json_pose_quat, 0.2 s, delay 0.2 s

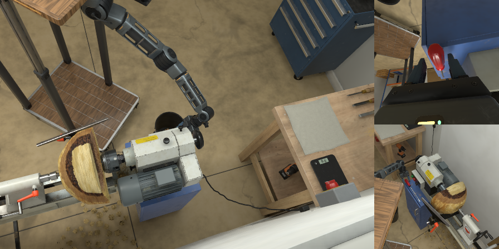R 868 -116 816, -37 -37 -85, 71 -71 0, 54. Camera 978 -786 2394, -6 42 -91, 88 45 15
{"arm": {"position": [0.868, -0.116, 0.816], "rotation": [0.105, 0.889, 0.368, -0.253], "gripper": 0.054}}

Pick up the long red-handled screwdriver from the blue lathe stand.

{"arm": {"position": [0.869, -0.117, 0.806]}}
